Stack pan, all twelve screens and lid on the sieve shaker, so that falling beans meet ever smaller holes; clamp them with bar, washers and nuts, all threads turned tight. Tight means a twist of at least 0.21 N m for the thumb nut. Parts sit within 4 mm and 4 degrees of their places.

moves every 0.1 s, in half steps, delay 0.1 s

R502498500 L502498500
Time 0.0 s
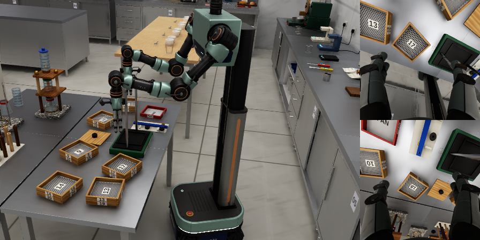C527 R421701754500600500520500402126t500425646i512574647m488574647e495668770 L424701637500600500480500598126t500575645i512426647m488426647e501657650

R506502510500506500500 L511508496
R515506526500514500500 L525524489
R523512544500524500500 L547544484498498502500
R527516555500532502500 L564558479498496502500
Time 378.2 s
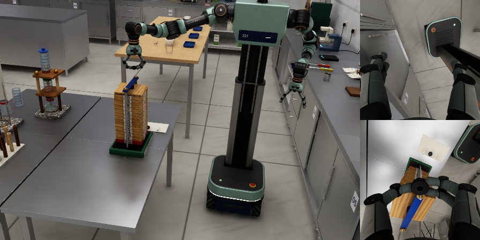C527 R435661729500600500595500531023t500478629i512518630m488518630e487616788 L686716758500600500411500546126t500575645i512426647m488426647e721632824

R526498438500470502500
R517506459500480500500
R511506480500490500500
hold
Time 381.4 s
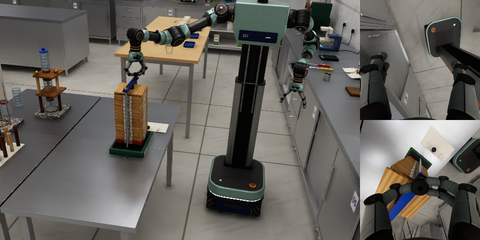C527 R438666718500600500586500552022t500479629i512518630m488519630e492621774 L686716758500600500411500546126t500575645i512426647m488426647e721632824

hold
hold
R502502500500546500500t500507497i500494498m500493498
R502502500498594500500t500509495i500492497m500491497
R504502501498616500500
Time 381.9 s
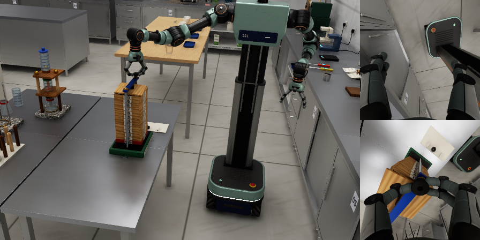C527 R438666718500600500591500541022t500479629i512518630m488519630e492621774 L686716758500600500411500546126t500575645i512426647m488426647e721632824

R504500501500616500500t500510495i500492497
R504500501500618500500
R504500501500616500500
R504500501500616500500
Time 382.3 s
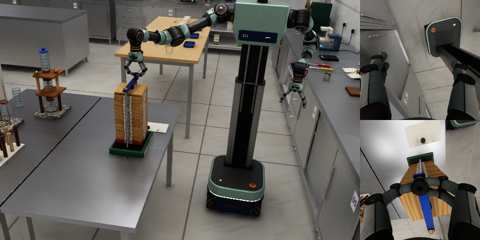C527 R438667718500600500592500460021t500479629i512517630m488518630e492621775 L686716758500600500411500546126t500575645i512426647m488426647e721632824

R504500501500616500500
R504500499500616500500
R504500499498614500500
R504500499498616500500
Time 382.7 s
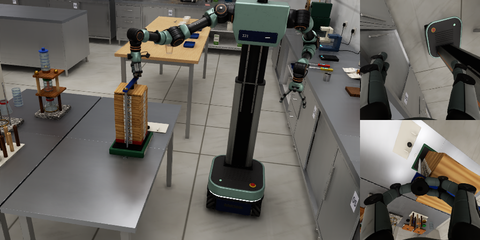C527 R438667718500600500530500405021t500479629i512517630m488518630e492621775 L686716758500600500411500546126t500575645i512426647m488426647e721632824

R504500499500618500500
R504502499500618500500
R504502499500618500500
R505500497500618500500
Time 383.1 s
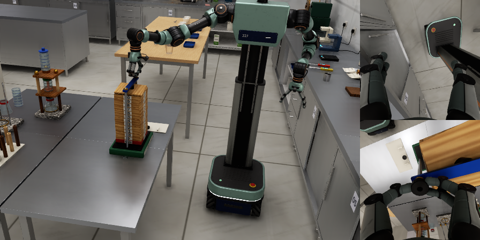C527 R438667718500600500450500413021t500479629i512517630m488518630e492621775 L686716758500600500411500546126t500575645i512426647m488426647e721632824

R505500497500614500500
R503500497498616500500
R503500497498616500500
R503500497500616500500
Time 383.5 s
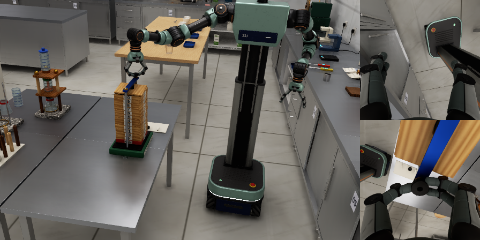C527 R438667718500600500402500480021t500479629i512517630m488518630e492621774 L686716758500600500411500546126t500575645i512426647m488426647e721632824

R503502497500616500500
R503502497500616500500
R500500498498614500500
R500500498498616500500
